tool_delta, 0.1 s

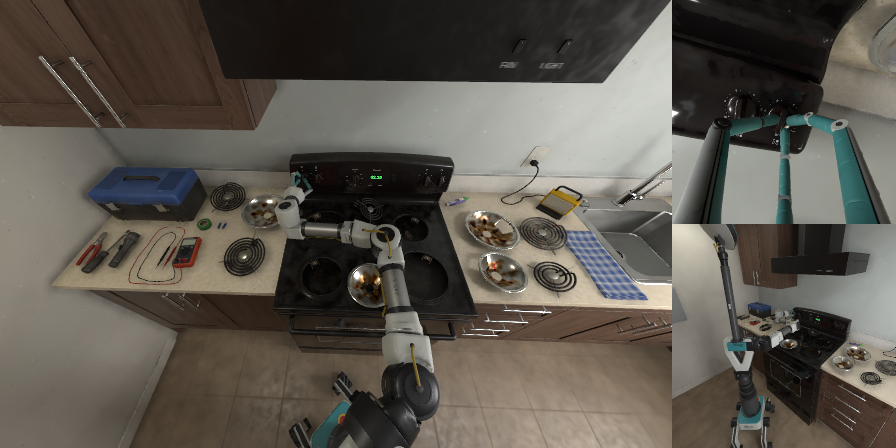R -166 679 828, 4 24 97, -96 -27 11, 13, tips 0 -15 199, 10 5 198, -11 8 198. Base. Head -42 50. Camera 854, 0 77 63, 100 0 0

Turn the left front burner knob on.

R499499500500500562487t500514495i487493495m514490494 B500500500
